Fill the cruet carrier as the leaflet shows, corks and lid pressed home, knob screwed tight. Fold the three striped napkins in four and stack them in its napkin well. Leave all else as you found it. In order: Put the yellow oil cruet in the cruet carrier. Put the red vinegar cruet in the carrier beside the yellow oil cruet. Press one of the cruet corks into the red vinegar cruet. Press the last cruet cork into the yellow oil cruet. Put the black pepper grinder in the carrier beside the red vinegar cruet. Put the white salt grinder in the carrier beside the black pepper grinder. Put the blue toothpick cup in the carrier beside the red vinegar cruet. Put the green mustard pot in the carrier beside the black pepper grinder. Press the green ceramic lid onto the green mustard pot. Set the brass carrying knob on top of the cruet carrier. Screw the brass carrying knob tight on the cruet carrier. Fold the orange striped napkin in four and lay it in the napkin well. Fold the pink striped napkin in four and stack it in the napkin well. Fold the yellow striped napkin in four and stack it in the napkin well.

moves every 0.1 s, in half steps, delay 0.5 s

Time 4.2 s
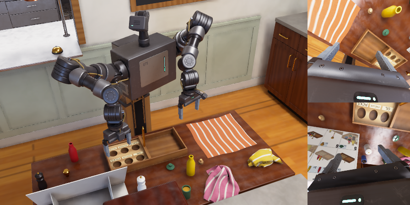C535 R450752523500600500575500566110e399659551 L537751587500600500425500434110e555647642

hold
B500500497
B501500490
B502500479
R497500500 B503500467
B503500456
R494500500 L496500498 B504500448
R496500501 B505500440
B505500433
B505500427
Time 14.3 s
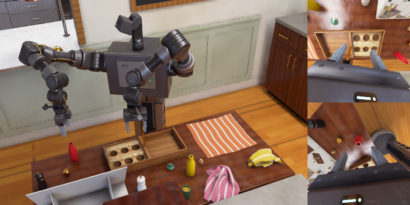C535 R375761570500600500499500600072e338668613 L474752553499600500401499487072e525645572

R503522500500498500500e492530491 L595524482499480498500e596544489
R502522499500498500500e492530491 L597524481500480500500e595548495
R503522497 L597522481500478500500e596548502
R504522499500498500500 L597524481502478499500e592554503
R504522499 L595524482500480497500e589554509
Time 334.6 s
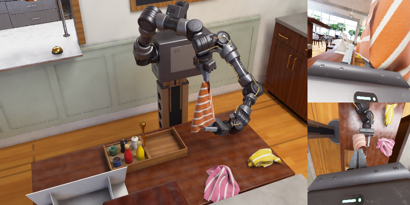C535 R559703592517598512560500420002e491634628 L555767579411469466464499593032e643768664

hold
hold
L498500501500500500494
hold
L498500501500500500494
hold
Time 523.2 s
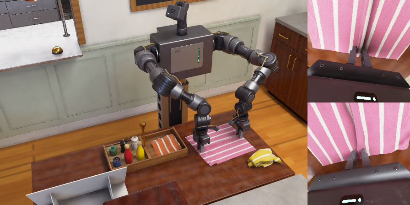C535 R554812582500600499542500409014e506705590 L615812609501600500463500593016e652712645

R499508498501500502497
hold
R500506500
hold
hold
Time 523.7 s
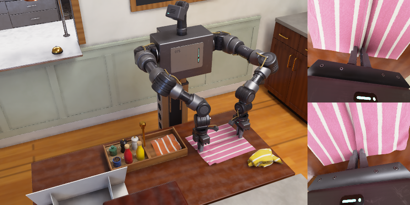C535 R554812582500600500542500409008e506705589 L615812609500600500463500593011e652712645

R499506498500500500496
hold
hold
R500508500500500500504 L503504500500500500497
hold
L502506499500500500497
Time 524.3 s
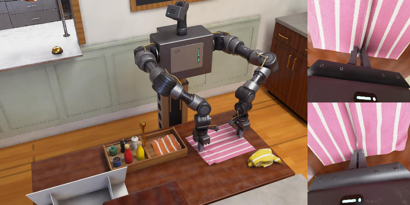C535 R554812582499600500542500409002e506705590 L615812609500600500463500593011e652712645

L500504500500500500497
hold
hold
hold
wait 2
R500506500
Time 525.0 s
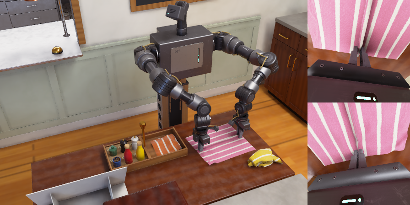C535 R554812582500600500542500409002e506705590 L615812609500600500463500593010e652712645

R500502500 L503500500
R500496500500502500500 L502494499
R500488500 L502486499
R500478500500502500500 L500478500
R500472500 L498472501501498502500
R500468500 L498468501
R500468500 L498466501
R500462500 L498462501500498500500
R498456501 L497458503
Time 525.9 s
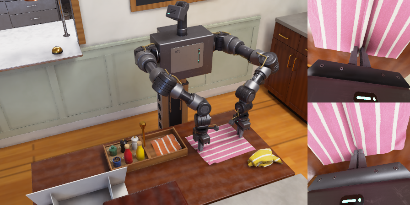C535 R554810582499600500541500409002e506703589 L615810608500600500463500593010e652710646

R497448503500498500500 L495448504500496500500
R496438501500496500500 L494438505500494500500
R494434502500496500500 L491432511500494500500
R494432502500496500500 L489432512500494500500e499448508
R493438504500496500500 L486438514500494500500e498440510
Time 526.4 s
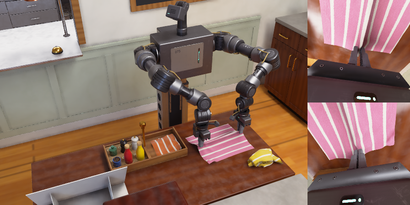C535 R554802582500600500541500409002e504697590 L614802609500600500462500592010e654705647

R491444505500494500500 L484444519502494499500e491438508
R488452505500488500500 L477452525503488500500e492452506
R485458507501482502500 L469458534500480500500e495464507
R484462509501478502500 L458464546500476500500e495474504
R479468512500476500500 L449466557500476500500e487472500
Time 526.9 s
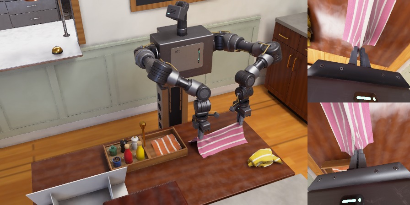C535 R553786582500600500544500410002e500686591 L612786611500600500457500590010e654693649

R476472515500476500500 L441470563501476502500e477460498
R475476516502476499500 L437474564501476502500e471456496
R476482515502478499500 L441484560501476502500e469468492
R479490512500480500500 L447492552501478502500
R484496509500482500500 L455498543500480500500
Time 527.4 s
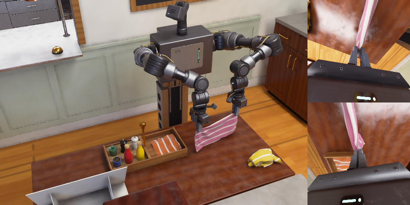C535 R550776584500600500556500417002e495677592 L604776620500600500444500583010e652684650

R487500509501484502500 L460500539502484499500
R487502509501486502500 L460500536503486500500
R484502509500486500500 L459500532501486502500
R485502507500486500500 L461502528501486502500
R488502508500486500500 L464504523500486500500
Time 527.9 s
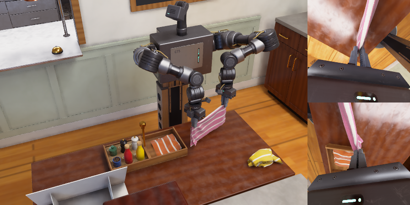C535 R544773587500600500570500429002e490673593 L591772634500600499430500571010e645677648

R491502505500488500500 L475504516500490500500
R494502502 L482502510500494500500
hold
hold
hold
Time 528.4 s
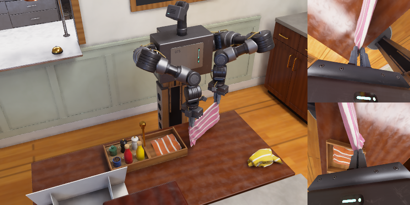C535 R541773589500600500578500438002e487673593 L582773641500600500422500562009e637677643

hold
hold
hold
hold
hold
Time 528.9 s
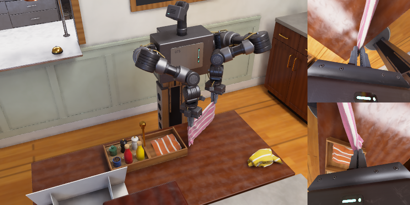C535 R540773590500600500580500440002e487673593 L580773643500600500420500560009e635677642

hold
hold
hold
hold
hold
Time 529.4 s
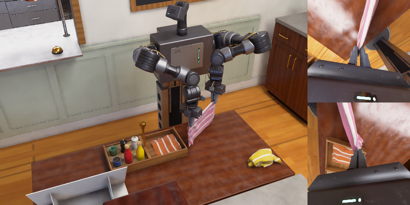C535 R540773590500600500580500440002e487673593 L580773643500600500420500560009e635677642

hold
hold
hold
hold
hold
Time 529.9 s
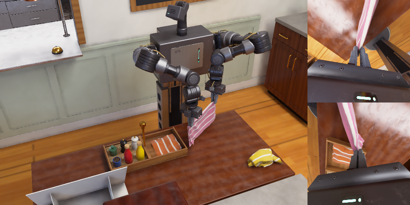C535 R540773590500600500580500440002e487673593 L580773643500600500420500560009e635677642

hold
hold
hold
hold
hold
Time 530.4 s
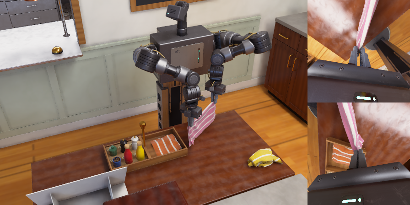C535 R540773590500600500580500440002e487673593 L580773643500600500420500560009e635677642

hold
hold
hold
hold
R500504500 L500506500
R500510500500498500500 L500510500
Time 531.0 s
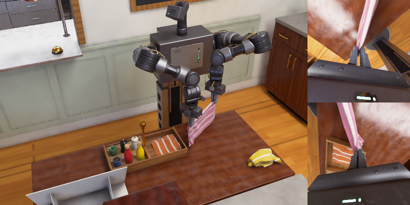C535 R540773590500600500580500440002e487673593 L580773643500600500420500560009e635677642

R503518500 L501520502
R504524499498498501500 L503524500
R509526495 L507528496
R513524491 L512526492
R519518489 L518522487
R522516486 L521518485
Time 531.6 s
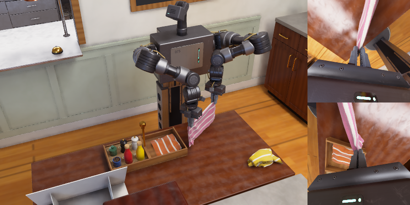C535 R540775590500600500580500440002e487674592 L580775643500600500420500560009e635679642

R525518484 L524518482
R524520482 L527520482500498503500
R524524482 L526524481501498504500e530522511
R526526481501500502500 L527526482504500505500e534522513
R527528482 L526528481505500506500e532524513
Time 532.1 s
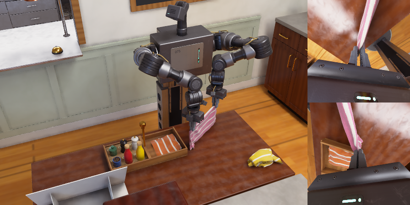C535 R544780587499600500580500441002e492678591 L583781640500600500420500560009e638684641

R527530482501500502500 L527528482505500506500
R527530482501500502500 L527530482504500507500
R526532481503500503500 L526532481504500507500
R526530481 L527534480504500507500
R527532480501500504500 L529532478505500506500
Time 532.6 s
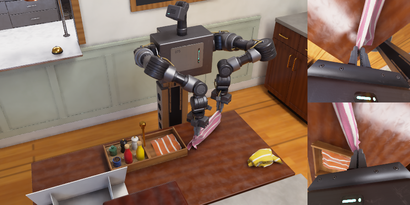C535 R550786583499600501580502441002e499684591 L589786636497600502420496559009e645690643

R527532480e541540508 L529532481506500508500
R529532481503500503500e542544509 L526532481505500509500
R527532482503500503500e540546510 L529532481505500509500
R529532481e544540515 L527532480504500507500
R526532481501498504500 L527532480505500506500
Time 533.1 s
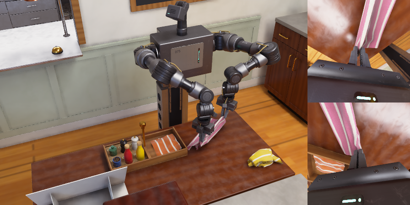C535 R556794578496600502580504440002e508691592 L596794631491599506420489559010e652697647

R527532480 L527532480505500506500
R526530481503500503500 L529530481505500506500
R526528481 L525528484504500507500
R523524483501500502500 L523524483504500507500
R520520486 L518518487
